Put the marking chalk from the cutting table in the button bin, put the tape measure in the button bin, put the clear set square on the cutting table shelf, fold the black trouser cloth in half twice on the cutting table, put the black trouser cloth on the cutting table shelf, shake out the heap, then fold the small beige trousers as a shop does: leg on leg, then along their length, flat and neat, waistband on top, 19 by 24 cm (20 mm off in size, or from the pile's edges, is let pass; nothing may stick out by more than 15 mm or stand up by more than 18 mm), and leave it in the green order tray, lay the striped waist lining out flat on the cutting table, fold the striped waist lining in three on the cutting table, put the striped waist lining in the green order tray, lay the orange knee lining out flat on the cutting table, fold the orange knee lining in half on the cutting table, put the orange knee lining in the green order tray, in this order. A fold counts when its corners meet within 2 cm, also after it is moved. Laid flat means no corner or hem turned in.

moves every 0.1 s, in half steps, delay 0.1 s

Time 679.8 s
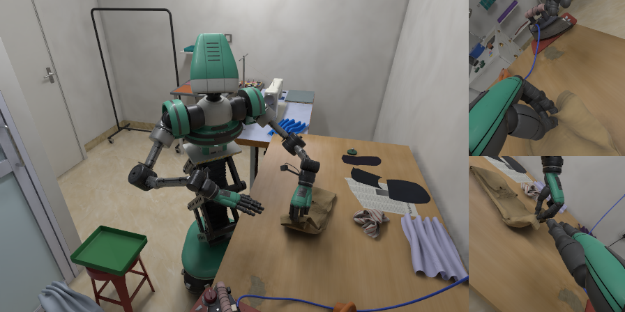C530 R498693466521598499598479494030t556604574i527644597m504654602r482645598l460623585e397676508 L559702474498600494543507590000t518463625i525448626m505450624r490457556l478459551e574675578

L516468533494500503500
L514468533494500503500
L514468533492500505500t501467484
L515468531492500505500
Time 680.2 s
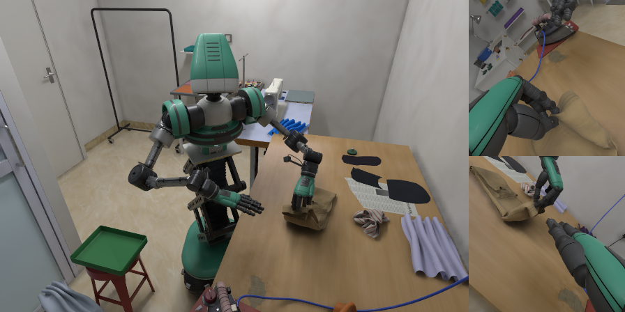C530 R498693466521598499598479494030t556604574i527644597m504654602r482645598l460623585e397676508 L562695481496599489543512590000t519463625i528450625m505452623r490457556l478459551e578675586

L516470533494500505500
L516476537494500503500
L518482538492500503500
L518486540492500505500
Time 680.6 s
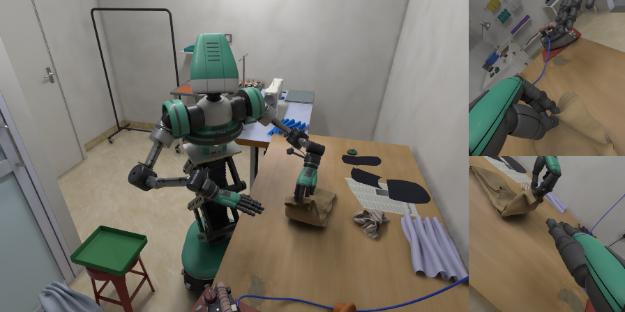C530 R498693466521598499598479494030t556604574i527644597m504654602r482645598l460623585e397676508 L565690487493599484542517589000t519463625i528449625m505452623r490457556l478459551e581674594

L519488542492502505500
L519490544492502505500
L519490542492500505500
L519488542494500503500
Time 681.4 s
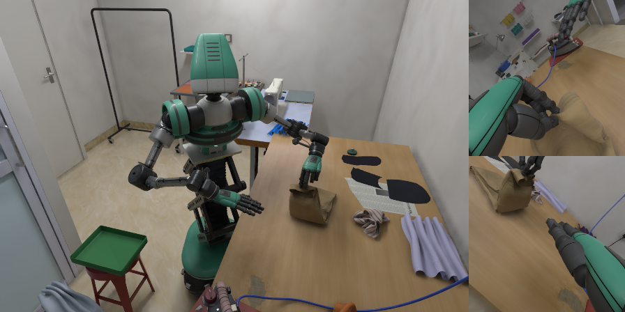C530 R498693466521598499598479494030t556604574i527644597m504654602r482645598l460623585e397676508 L573685504488595473541530586000t519462625i528449626m505452623r490457556l478459551e585673615

hold
hold
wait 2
R500500502 L500500502
R503498510 L505502510498500500500
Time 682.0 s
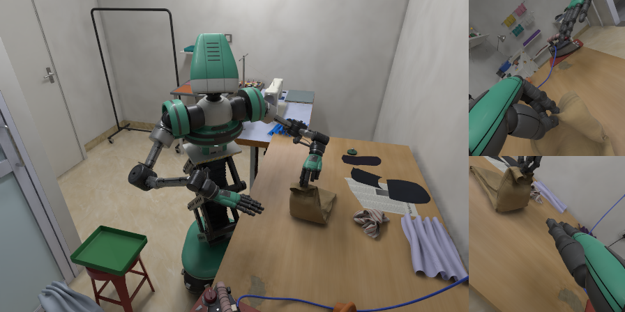C530 R498693466521598499598479494030t556604574i527644597m504654602r482645598l460623585e397676508 L574685505487595472541530586000t519462625i528449626m505452623r490457556l478459551e585672617

R508498517500502502500 L510506517496500500500
R513496529500504502500 L513510529494500503500
R518494538 L516512539492500505500
R521494542500504502500 L519512542490500505500
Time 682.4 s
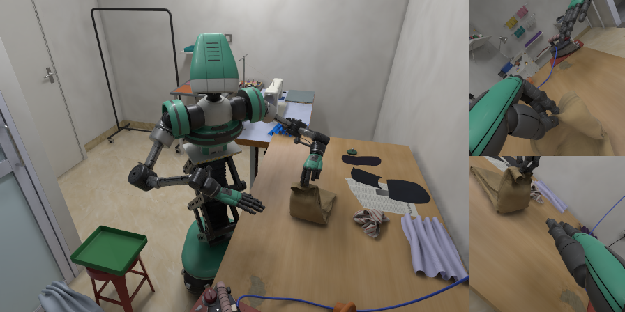C530 R499693469520598499598480493030t556604574i527644597m504654602r482645598l460623585e397677509 L575686507487595471541532585000t519462625i528449626m505452623r490457556l478459551e584672622

R521496542500504502500 L519514544490500503500
R520496540500504502500 L519516542492500505500
R518494540500504502500 L518514540492500505500
R520494540500504500500 L518516538492500505500
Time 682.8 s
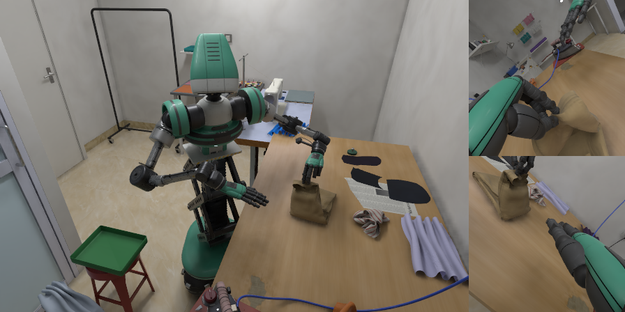C530 R504692478519598498598481490030t556604574i527644597m504654602r482645598l460623585e399678509 L579689517483592463539540583000t519462625i528449626m505452623r490457556l478459551e581673633

R521494542500504500500 L516520539492500503500e473514533
R521496542500504502500 L516524537492500503500
R518496540500504502500 L516528535492500503500
R518494540500504502500 L516532533492500505500
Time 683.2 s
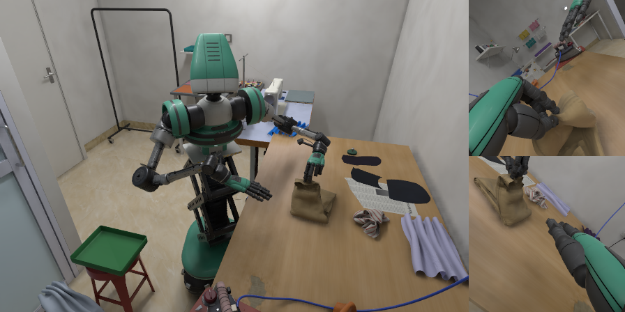C530 R509691487518598498597482486030t556604574i527644597m504654602r482645598l460623585e401680509 L583693525481589458538547580000t519462625i528449626m505452623r490457556l478459551e575677640

R521494542500504502500 L513532531494500505500
R520496540500504502500 L513532531494500503500
R520496540500504502500 L514532533494500503500
R518494540500504502500 L513532531494500503500
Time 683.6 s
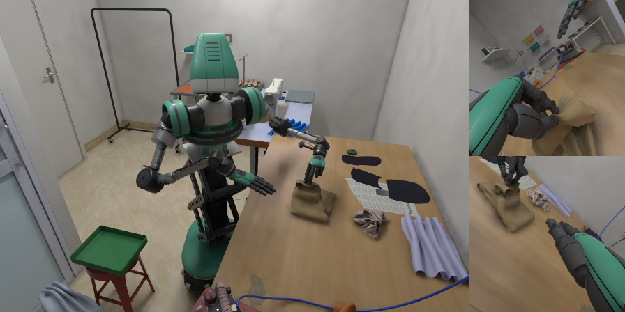C530 R513690496516599497597484483030t556604574i527644597m504654602r482645598l460623585e405681509 L586699531478585453537552577000t519462625i528449626m505452623r490457556l478459551e568682644

R521494542500504500500 L513532529492502503500
R520494540500504500500 L511538525494502503500
R518496540500504502500 L508540523494500503500
R518496540500504502500 L508540521494500503500
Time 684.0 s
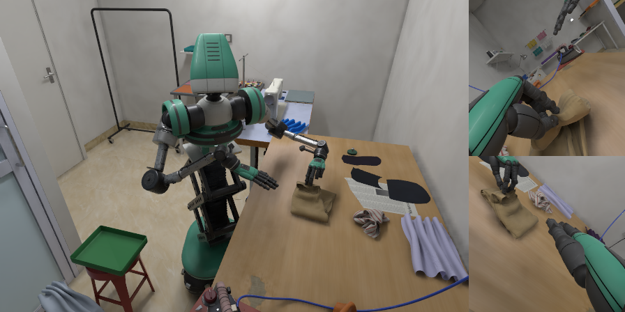C530 R517689504515599497597484480030t556604574i527644597m504654602r482645598l460623585e411683510 L589707537476582449536557574000t519462625i528449626m505452623r490457556l478459551e562686645

R518496540500504502500 L508538519494500503500
R516496533502504502500 L508532515496500502500
R512496523 L505522512498500502500
R505498512 L503512506
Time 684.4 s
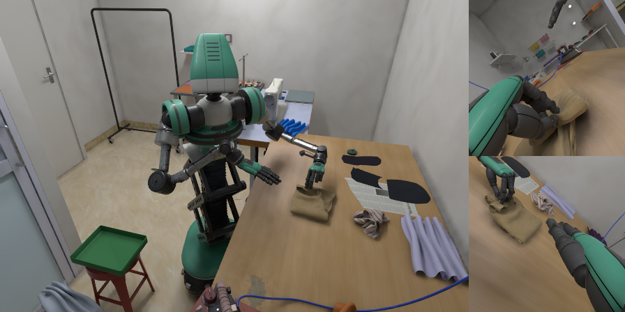C530 R521688511514599497596486478030t556604574i527644597m504654602r482645598l460623585e417685510 L590714541475580445534560572000t519462625i528449626m505452623r490457556l478459551e558689645

R502498504
hold
hold
hold
L500498500502500498500t500473488i493512495m500507496r500500501
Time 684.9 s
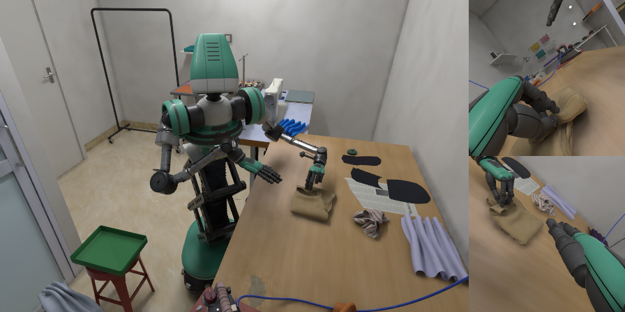C530 R522688514514599497596486477030t556604574i527644597m504654602r482645598l460623585e419685510 L591716542474579445534561572000t519462625i528449626m505452623r490457556l478459551e558689645

L500496500506500497500t498491496i495498499m501493500r500500503l501501503
L500496500508500497500t496511500i496484500m501480502r500502507l501502507e513486509
L500498500508500497500t496518500i498481500m500481501r500503508l500502505
L500498500508500495500t497522500i498483498m500479501r500502506
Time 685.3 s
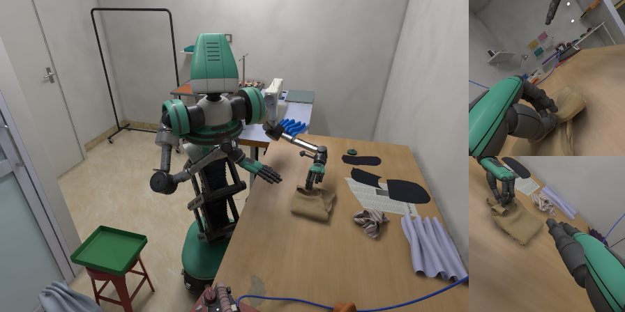C530 R522688514514599497596486477030t556604574i527644597m504654602r482645598l460623585e419685510 L591716542475582448535558574002t517461624i525443626m506445624r490458559l479460554e559688646

L500496498508500495500t499512500i499490499m500490500r500501503l500500502
L500494498508500497500t500503500i499497500m500496501r500500502
L500492502508500497500
L500490504508500495500l500500502
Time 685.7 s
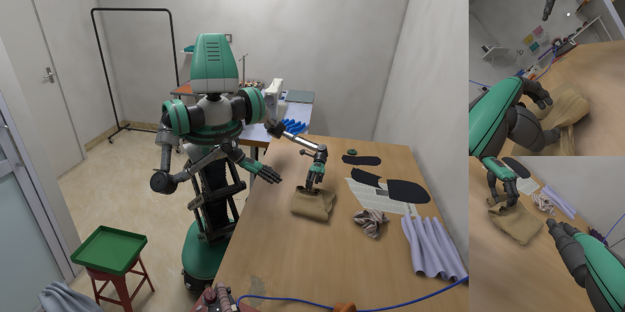C530 R522688514514599497596486477030t556604574i527644597m504654602r482645598l460623585e419685510 L591716542478585452537553577039t515480624i523427625m506426625r490460565l479461558e561685647

L500490502508500495500
L500490502508500497500
L500490502508500497500
L502490504508500497500
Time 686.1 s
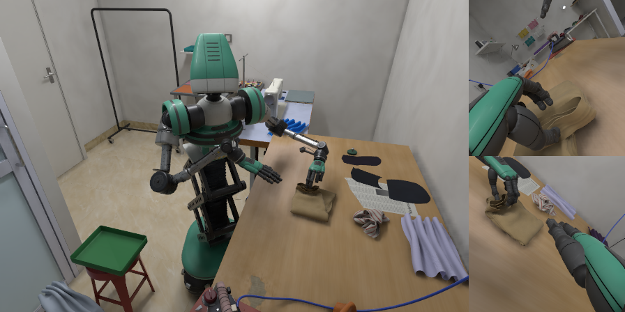C530 R522688514514599497596486477030t556604574i527644597m504654602r482645598l460623585e419685510 L591714543480588457538547580037t515479624i523427626m506427626r490460566l478461560e563683648

L502490504508500497500
L500494502506500497500
hold
hold
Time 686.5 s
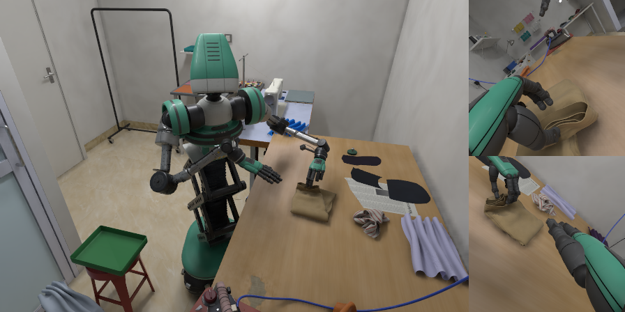C530 R522688514514599497596486477030t556604574i527644597m504654602r482645598l460623585e419685510 L592712543482591462539542582037t515479624i523427626m506427626r490460566l478461560e565680649

hold
L502488500504500498500
L504474500510500495500
L506458499513500493500
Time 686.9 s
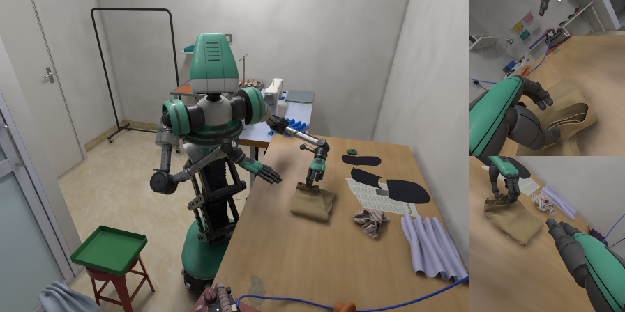C530 R522688514514599497596486477030t556604574i527644597m504654602r482645598l460623585e419685510 L592711543483591463539540583037t515479624i523427626m506427626r490460566l478461560e566680649

L506448499517500492500
L510444499519498492500
L516446500519496492500e540450498
L522448502517492492500e536452496
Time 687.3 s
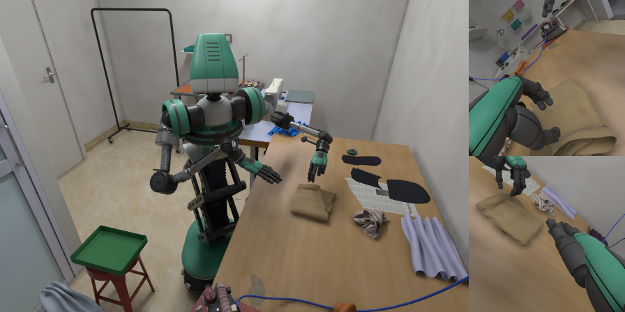C530 R522688514514599497596486477030t556604574i527644597m504654602r482645598l460623585e419685510 L593702544489596475541528587037t515479624i523427626m506427626r490460566l478461560e573672649

L524452503515490494500
L521460504512490497500
L516470502510492497500
L508484501
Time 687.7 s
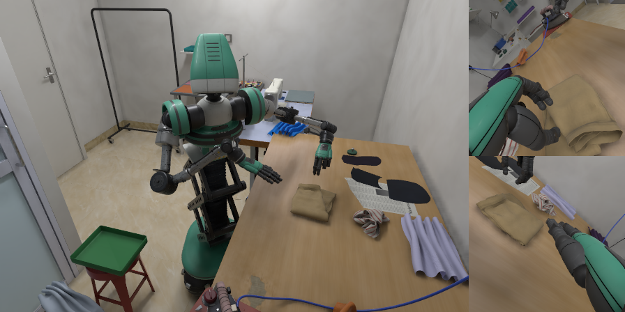C530 R522688514514599497596486477030t556604574i527644597m504654602r482645598l460623585e419685510 L598692545494599485536516592037t515479624i523427626m506427626r490460566l478461560e579664648

hold
hold
L500500500
B499498504
B498495513
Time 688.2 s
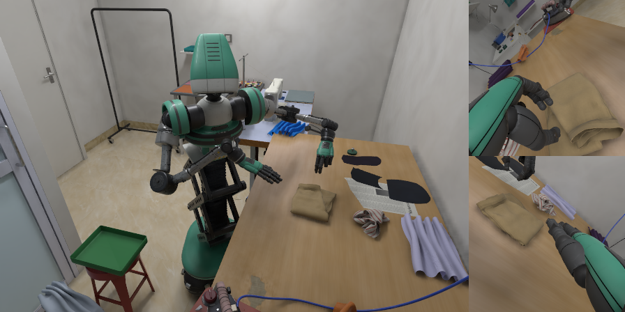C530 R522688514514599497596486477030t556604574i527644597m504654602r482645598l460623585e419685510 L599690545496599487535513593037t515479624i523427626m506427626r490460566l478461560e580662647

B496490527
B494484541
B493479552
B492475562
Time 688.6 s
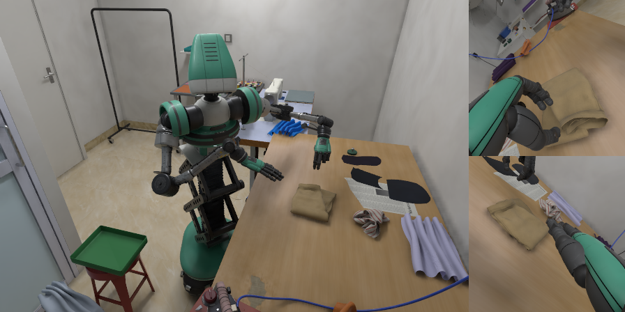C530 R524688518513599499598486486030t556604574i527644597m504654602r482645598l460623585e421685506 L599690557496599487526513596037t515479624i523427626m506427626r490460566l478461560e572662655

B491473569
B490471574
B490470576
B490470577
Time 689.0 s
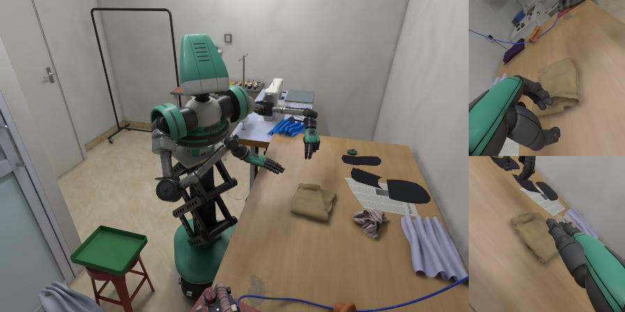C530 R526688529514599501599486506030t556604574i527644597m504654602r482645598l460623585e428685496 L591690582499599486506514599037t515479624i523427626m506427626r490460566l478461560e546662672

B490472574
B491474568
B492477559
B494480549
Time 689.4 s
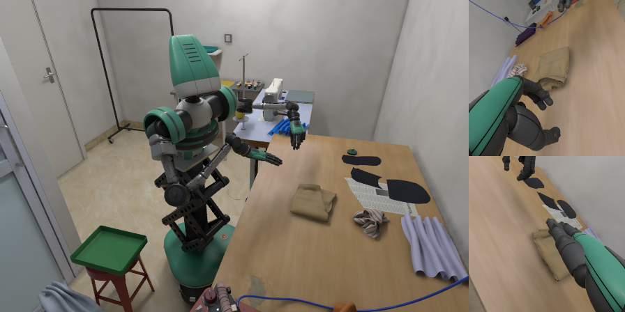C530 R527688541513599504595486527030t556604574i527644597m504654602r482645598l460623585e438685488 L579690606502599487485514598037t515479624i523427626m506427626r490460566l478461560e515662685

B495485538
B496491525
B498496511
hold
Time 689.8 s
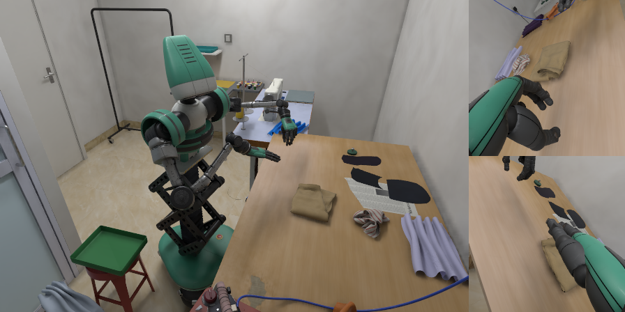C530 R526688545513599506592486536030t556604574i527644597m504654602r482645598l460623585e444685484 L571690615504599487475513596037t515479624i523427626m506427626r490460566l478461560e497662689

hold
hold
hold
hold
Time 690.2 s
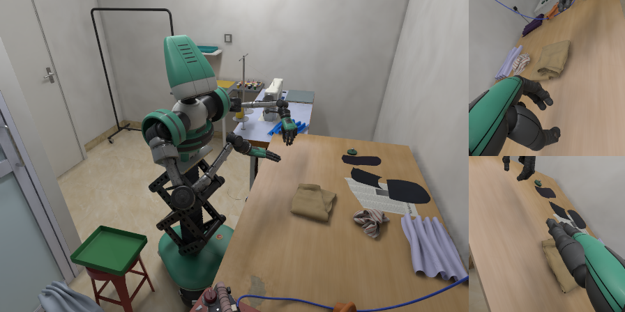C530 R526688546513599505592486536030t556604574i527644597m504654602r482645598l460623585e444685484 L572690616504599487475513596037t515479624i523427626m506427626r490460566l478461560e497662689

hold
hold
R505502491500504500500 L504504483498496498500
R510504481500510498500 L508508465498490498500
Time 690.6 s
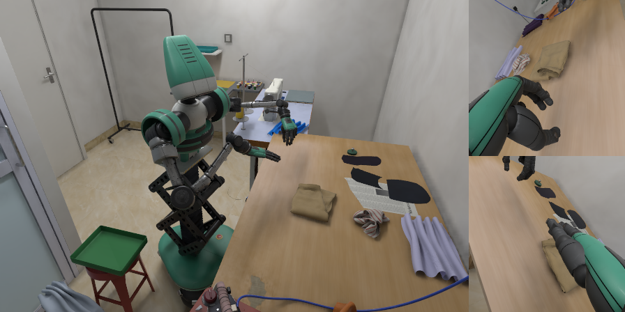C530 R526688546513599505592486536030t556604574i527644597m504654602r482645598l460623585e444685484 L572690616504599487475514596037t515479624i523427626m506427626r490460566l478461560e497662689

R517508468500516498500 L512514446496484496500
R522510459500520496500 L515518432493480495500
R523512455500520496500 L518522424493478495500
R523512455502520496500 L518522420493478495500
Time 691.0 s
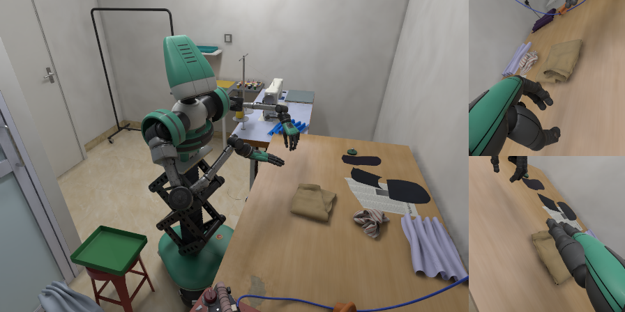C530 R530690539515599503596484525030t556604574i527644597m504654602r482645598l460623585e442686483 L575694603508598484463517591036t515479624i523427626m506427626r490460566l478461560e500660688

R523512455502522496500 L518520420491478495500
R523510455500522496500 L518520424491478495500
R524510457500522496500 L518520424491476495500
R526512457500522496500 L518520420491476495500
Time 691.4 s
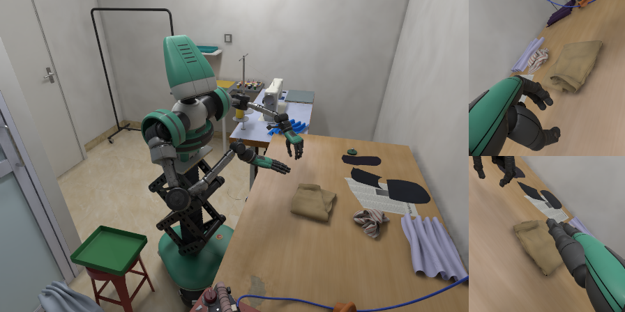C530 R535692530518598502598482511030t556604574i527644597m504654602r482645598l460623585e439686482 L578698589513598482451522585036t515479624i523427626m506427626r490460566l478461560e509655685

R526512457500522496500 L517522418491478495500
R523510455500520496500 L517522418493478493500
R523510455500520496500 L518520420493476493500
R523512455500522496500 L518520422493476495500
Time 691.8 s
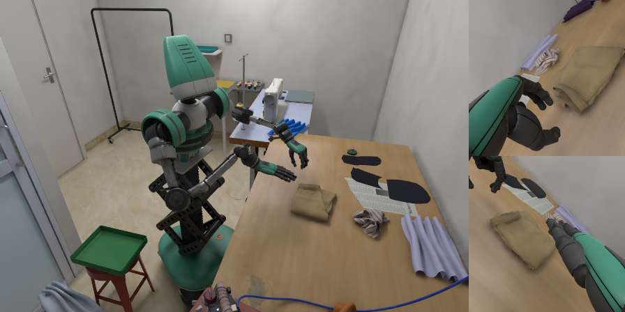C530 R541695519521598498598479494030t556604574i527644597m504654602r482645598l460623585e439687483 L583703571520596479437529573036t515479624i523427626m506427626r490460566l478461560e513673671

R524512457500522496500 L518520422493476495500
R524512459500520498500 L516520424493478495500
R519508466500516498500 L513516436493482495500
R513504474500512498500 L509512453496486496500
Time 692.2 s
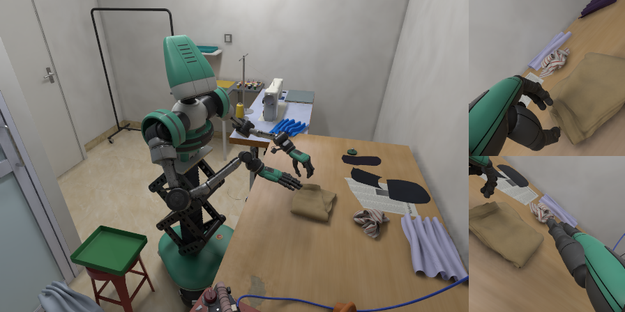C530 R546697510522597495595477479030t556604574i527644597m504654602r482645598l460623585e439688484 L587707555526594478428534560036t515479624i523427626m506427626r490460566l478461560e513687653

R507502487500508498500 L503506476
L501502492
L500500500
hold
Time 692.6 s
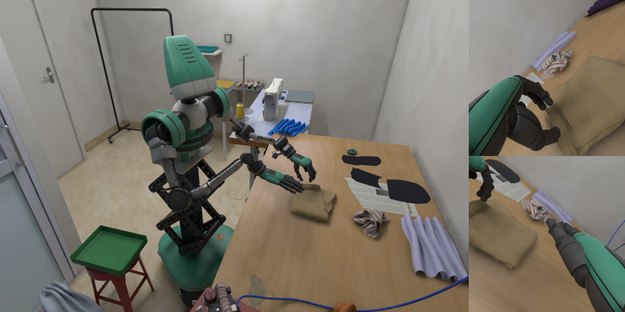C530 R547698507523597494594476475030t556604574i527644597m504654602r482645598l460623585e440688484 L588709550528593478425535556036t515479624i523427626m506427626r490460566l478461560e513691646

hold
Lt515494500i501490500m500495501r500500501
Lt540474492i502467496m500474503r499500517l500501506
Lt551453477i503447486m499449497r496473548l496492530
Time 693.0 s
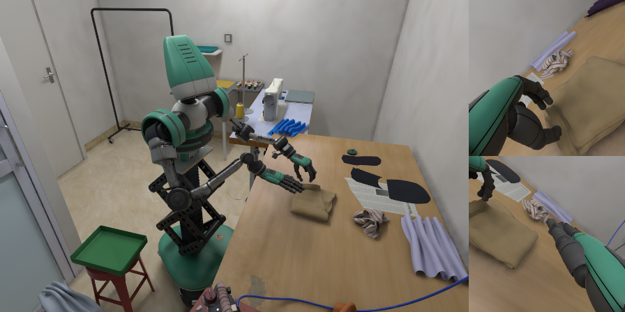C530 R547698508523597494594476475030t556604574i527644597m504654602r482645598l460623585e440688484 L588709550528593478425536556038t523476625i524422626m506425626r490460567l478461560e513691646

Lt537439461i502443474m498435483r493421546l487457543
Lt503437454i501461475m498451479r493402517l480422522
Lt489459469i500482485m499474483r496424488l484430500
Lt486481487i500494493m500490491l494456482
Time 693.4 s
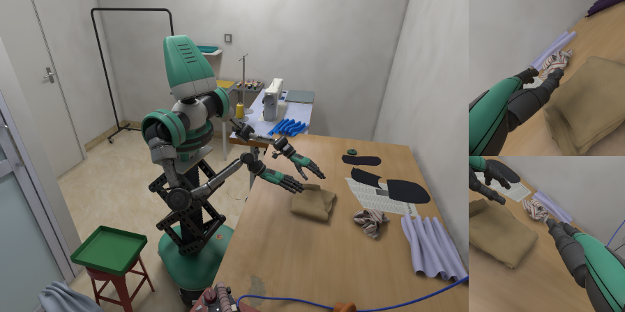C530 R547698508523597494594476475030t556604574i527644597m504654602r482645598l460623585e440688484 L588709550528593478425536556033t569406579i526360601m505357612r483377614l461405603e513691646

Lt491496500m500492492r500490491l500485488
R500500500 Lt496498500r500494493l500493493
R508508499 Ll501497497
R518516498500500498500 Lt499500500r500497497
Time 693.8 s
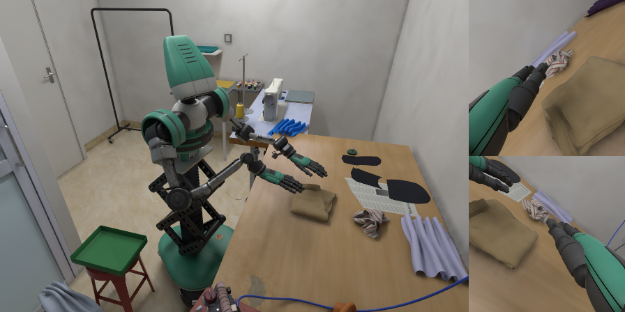C530 R547698508523597494594476475030t556604574i527644597m504654602r482645598l460623585e440688484 L588709550528593478425536556029t556397575i526357597m505348603r483358600l460379586e513691646

R530526499500500496500 Li500499500
R538534498497500494500
R542538498
R542538498500500496500 Li500500499
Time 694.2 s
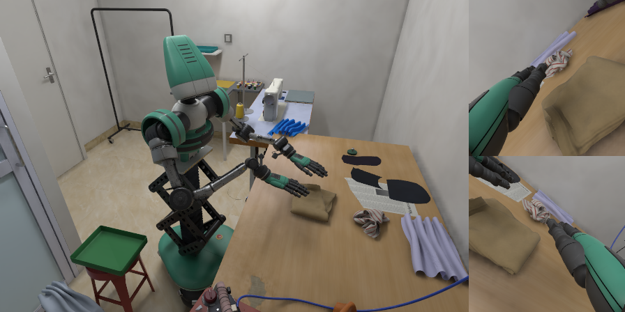C530 R554704507525596493593474475030t556604574i527644597m504654602r482645598l460623585e442689487 L588709550528593478425536556030t555396575i526356597m505347602r483355597l460377585e513691646

R542536496499500494500 Li500499498
R542536496499500494500
R542538498499500494500 Li500499498
R542538498497500494500
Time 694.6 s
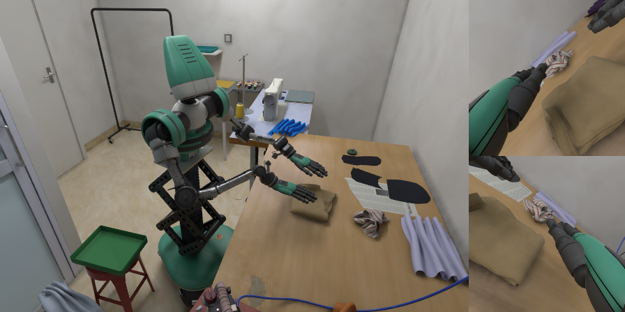C530 R563712506528596493592471475030t556604574i527644597m504654602r482645598l460623585e446690490 L588709550528593478425536556029t555397575i526358599m505347602r483355597l460377585e513691646

R540538498497500494500e522496514
R540538498499500494500
R542538496499500494500
R540538498
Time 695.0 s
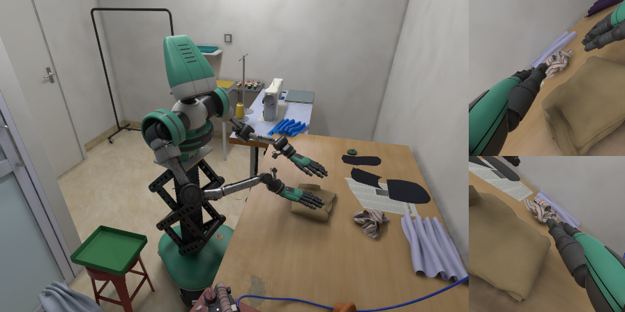C530 R572721505532595492591467476030t556604574i527644597m504654602r482645598l460623585e451689494 L588709550528593478425536556029t555397575i526359600m505347602r483355597l460377585e513691646

R536540498500500496500
R530542499500500496500
R516550498
R504552500
